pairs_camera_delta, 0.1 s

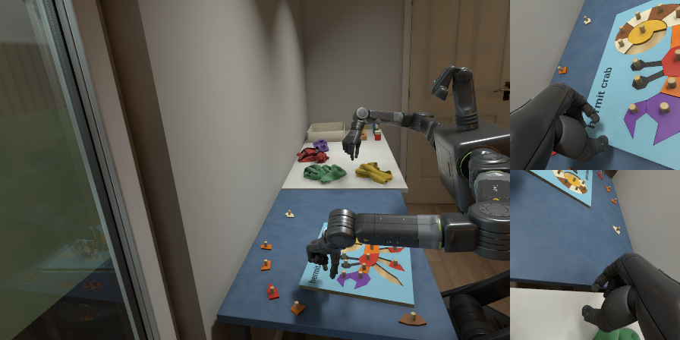R 513 -68 1617, 11 95 30, -68 29 -68, 12, tips 15 28 124, 15 66 126, 6 43 74, -10 40 66, -22 40 59. L 213 290 907, 13 94 32, 31 26 -91, 12, tips 15 -28 124, 15 -66 126, 7 -43 73, -10 -40 64, -22 -39 58. Base. Camera 639, -11 -95 -30

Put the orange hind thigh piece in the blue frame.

R: position x=+0 y=+0 z=+0 grip=+1 thumb thumb_x=+0 thumb_y=-1 thumb_z=+0 index index_x=+0 index_y=+0 index_z=-1 middle middle_x=+0 middle_y=+0 middle_z=+0 ring ring_x=+0 ring_y=+0 ring_z=+0 little little_x=+0 little_y=+0 little_z=+0 | L: position x=-45 y=+14 z=-28 rotation rx=-1.3 ry=-6.7 rz=-1.7 grip=+1 thumb thumb_x=+0 thumb_y=+0 thumb_z=+0 index index_x=-1 index_y=+0 index_z=+0 middle middle_x=+0 middle_y=+0 middle_z=+1 ring ring_x=+0 ring_y=+0 ring_z=+1 little little_x=+1 little_y=+0 little_z=+2 | base forward=+0 left=+0 turn_left=+0.0
